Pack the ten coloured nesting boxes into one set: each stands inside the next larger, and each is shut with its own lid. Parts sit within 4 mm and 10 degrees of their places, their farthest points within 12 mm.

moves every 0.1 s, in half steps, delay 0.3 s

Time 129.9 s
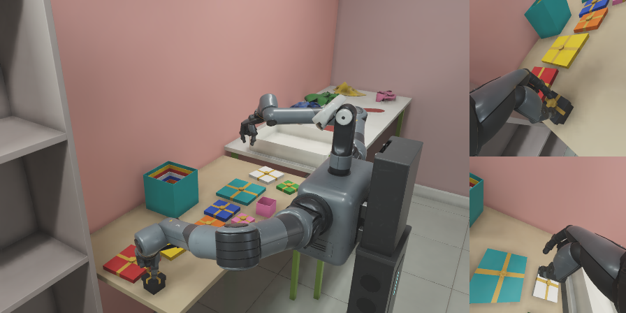C525 R515681676501600499440501580015t517524623i525568624m506544574r487540566e621644648 L435725510501600499540499408008t516471624i525436626m506456570r487459562e501641430

L501496498
L501488498
L500476500
L499468502
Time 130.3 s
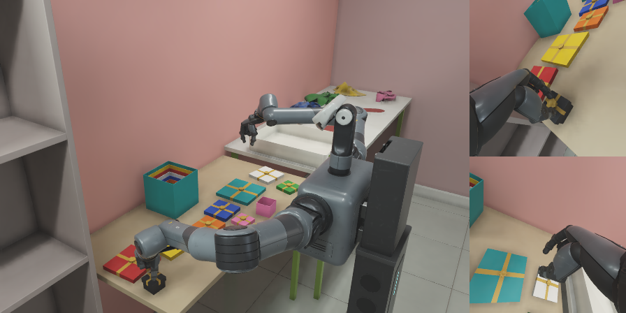C525 R515681676501600499440501580015t517524623i525568624m506544574r487540566e621644648 L435726510501600499540499408008t516471624i525436626m506456570r487459562e501642430

L499476502
hold
hold
hold
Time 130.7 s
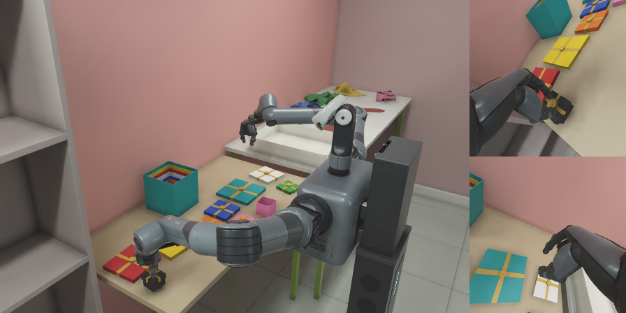C525 R515681676501600499440501580015t517524623i525568624m506544574r487540566e621644648 L435722510501600499540499408008t516471624i525436626m506456570r487459562e502638431

hold
hold
L508486510
L521472523
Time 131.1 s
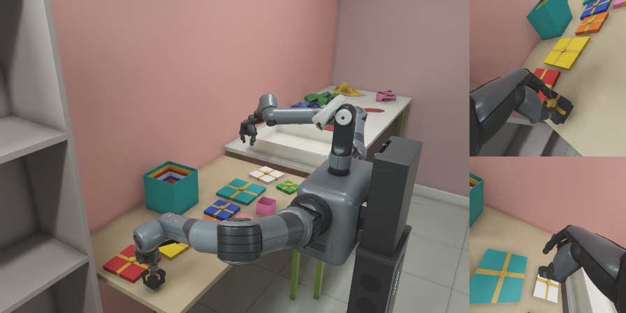C525 R515681675501600499440501580015t517524623i525568624m506544574r487540566e621644648 L435721510501600499540499408008t516471624i525436626m506456570r487459562e502638431

L538464545
L552466563500498500500
L564474575500496500500
L568482580
